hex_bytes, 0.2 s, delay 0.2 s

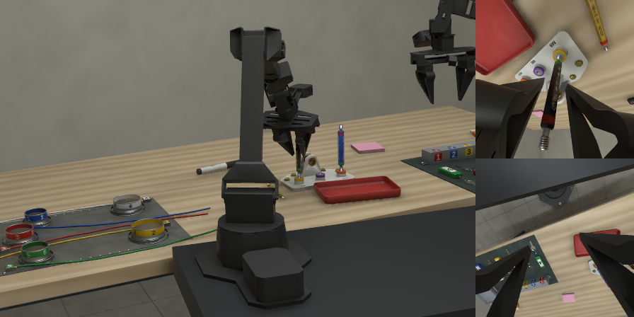R 441 383 1713, 2 100 -3, -96 1 -28, 66. L 126 544 1886, 27 90 35, -82 2 57, 30. Camera 638, -1 28 96, 100 4 0

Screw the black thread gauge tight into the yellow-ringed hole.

8008008008008008000008167FE80C6827F44DB8D7
